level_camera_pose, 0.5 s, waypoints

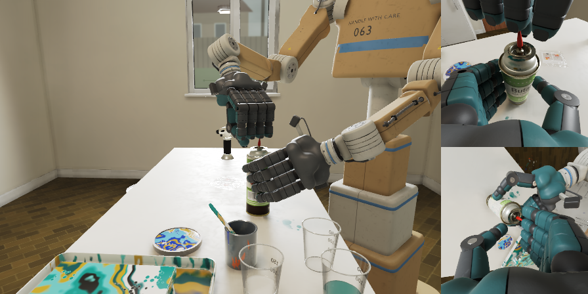R 74 146 800, 24 85 -47, 43 -52 -74, 30, tips 0 -29 180, 43 26 184, 14 26 184, -14 26 184, -43 26 184. L 110 261 770, -78 47 42, 48 0 88, 59, tips 0 52 180, 43 -32 183, 14 -33 183, -14 -32 183, -43 -32 183. Camera 365, 0 22 98, 100 1 0
R519537450524585453543448426030t500500500i500500500m500500500r500500500l500500500 L528565443422547542548500588059t500500500i500500500m500500500r500500500l500500500

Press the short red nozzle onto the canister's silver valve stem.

R518537451527580446541440432030m500499500 L528565443422547542548500588044t500484498i500508498m500508498r500508498l500508498
